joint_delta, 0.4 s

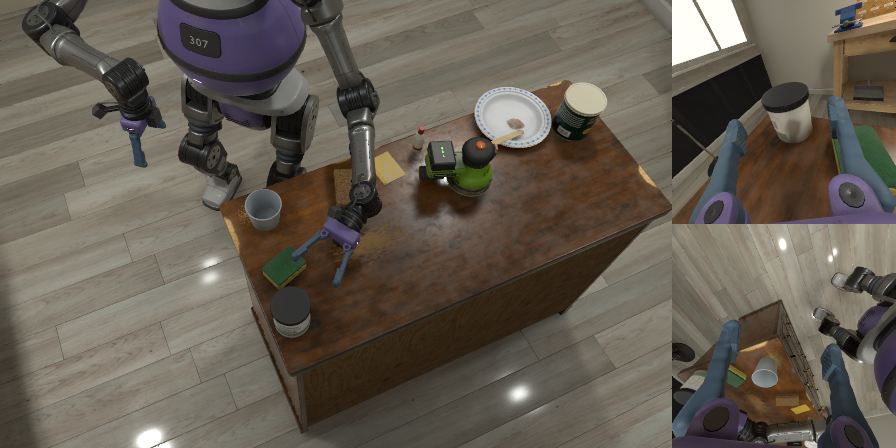R joints 82 1 -72 74 -104 105 153, 501 40 243, 1 0 -100, -99 -12 0, 100. L joints 8 27 19 78 -86 37 -72, 604 496 117, 96 -23 -13, -23 -97 0, 100. Torso joints 282. Camera 1164 724 1414, -46 -15 -87, -35 93 2

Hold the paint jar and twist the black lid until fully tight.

L496502503507502501503500
